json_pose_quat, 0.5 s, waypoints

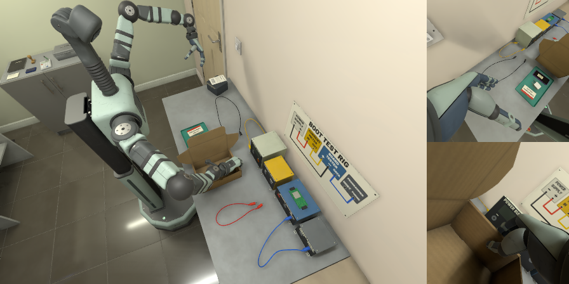R 490 -288 60, 34 21 -92, 91 18 38, 6, tips 14 28 105, 17 47 106, 4 45 105, -10 43 102. L 473 250 372, -61 -42 -67, -79 23 57, 81, tips 13 10 103, 18 -89 104, 3 -89 105, -11 -90 102. Base. Camera 273 -797 1034, 13 58 -81, 93 -34 -10
{"right": {"position": [0.490, -0.288, 0.060], "rotation": [0.071, 0.609, 0.766, 0.191], "gripper": 0.006, "thumb": [0.014, 0.028, 0.105], "index": [0.017, 0.047, 0.106], "middle": [0.004, 0.045, 0.105], "ring": [-0.010, 0.043, 0.102]}, "left": {"position": [0.473, 0.250, 0.372], "rotation": [0.399, 0.619, -0.674, -0.057], "gripper": 0.081, "thumb": [0.013, 0.010, 0.103], "index": [0.018, -0.089, 0.104], "middle": [0.003, -0.089, 0.105], "ring": [-0.011, -0.090, 0.102]}, "base": [0.000, 0.000, 0.000]}

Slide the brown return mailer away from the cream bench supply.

{"right": {"position": [0.448, -0.281, 0.060], "rotation": [0.062, 0.571, 0.796, 0.194], "gripper": 0.000, "thumb": [0.013, 0.040, 0.101], "index": [0.017, 0.039, 0.103], "middle": [0.004, 0.043, 0.105]}, "left": {"rotation": [0.400, 0.619, -0.674, -0.056]}}
